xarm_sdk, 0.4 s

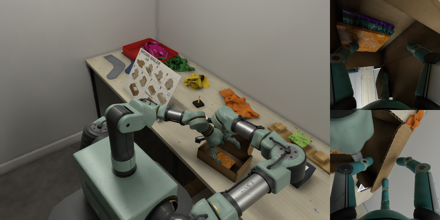R 635 13 209, 71 12 -70, 70 -7 71, 65, tips 0 -40 147, 33 19 147, -37 23 147. L 608 16 73, 48 -48 -73, 52 83 -20, 114, tips 0 63 147, 58 -38 145, -54 -31 146. Base. Camera -175 -395 984, 52 57 -63, 76 -65 3
right.set_servo_cartesian([634.6, 13.2, 208.7, 134.5, -7.5, 92.1])
right.set_gripper_position(389)
right.move_thumb(0.0, -39.7, 147.0)
right.move_index(33.1, 19.1, 146.5)
right.move_middle(-37.3, 22.6, 147.3)
left.set_servo_cartesian([608.1, 16.2, 72.9, -164.6, 40.4, 158.2])
left.set_gripper_position(682)
left.move_thumb(0.0, 62.8, 147.1)
left.move_index(58.5, -38.2, 145.4)
left.move_middle(-54.1, -31.0, 146.3)
base.move(0.0, 0.0, 0.0)

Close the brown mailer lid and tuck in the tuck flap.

right.set_servo_cartesian([628.7, 9.9, 255.8, 145.5, -7.1, 89.6])
right.set_gripper_position(371)
right.move_thumb(0.0, -38.7, 146.0)
right.move_index(33.6, 18.9, 146.5)
right.move_middle(-33.6, 19.1, 146.8)
left.set_servo_cartesian([561.6, 57.1, 116.1, -168.9, 35.9, 157.6])
left.set_gripper_position(703)
left.move_thumb(0.0, 58.9, 147.1)
left.move_index(67.5, -31.1, 146.6)
left.move_middle(-46.8, -27.2, 147.3)
base.move(0.1, 0.2, 0.0)
